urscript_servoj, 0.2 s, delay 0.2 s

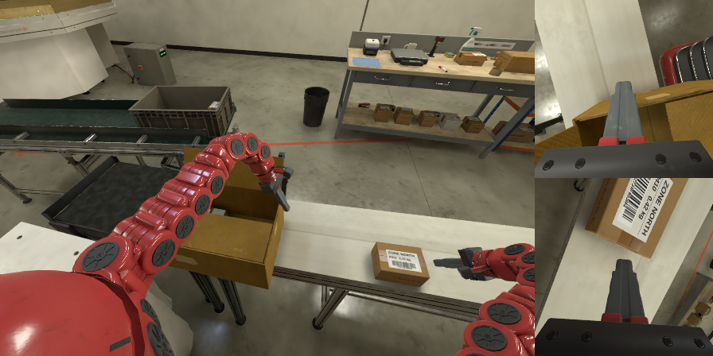R joints 88 15 -33 11 -16 -33 25, 597 -452 143, 36 23 -90, 82 39 43, 0. L joints 55 28 -33 2 24 -32 96, 633 69 229, -8 -47 -88, -99 14 2, 0. Torso joints 762. Camera 163 19 842, 69 17 -71, 24 -97 0
servoj([1.5373, 0.2656, -0.5709, 0.1952, -0.2805, -0.5843, 0.4310]) # right
rq_move(255) # right
servoj([0.9524, 0.4943, -0.5753, 0.0416, 0.4218, -0.5595, 1.6807]) # left
rq_move(255) # left
set_torso([0.762])

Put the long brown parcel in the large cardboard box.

servoj([0.8477, 0.4314, -0.5823, 0.0345, 0.4062, -0.4874, 1.6134]) # left
